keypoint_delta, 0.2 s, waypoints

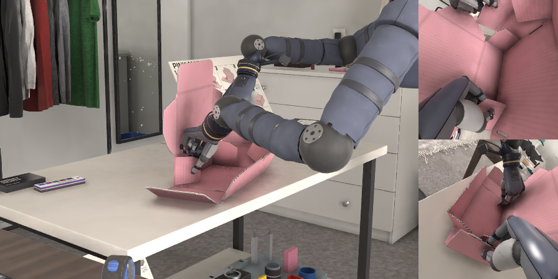R 100 302 1631, 6 99 13, -48 15 -86, 0, tips 15 40 123, 17 51 125, 6 45 63, -10 42 56, -22 41 51. L -38 374 1433, -39 91 11, 19 20 -96, 0, tips 15 -44 121, 16 -55 124, 6 -46 62, -10 -43 56, -22 -42 51. Base. Camera 413, 0 21 98, 100 0 0

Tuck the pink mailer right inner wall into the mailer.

R508493527488505475488500475t504524489i505473486m500500500r500500500l500500500 L496521499505502494505503494t504475487i506529484m500501501r500500500l500500500 B500500500
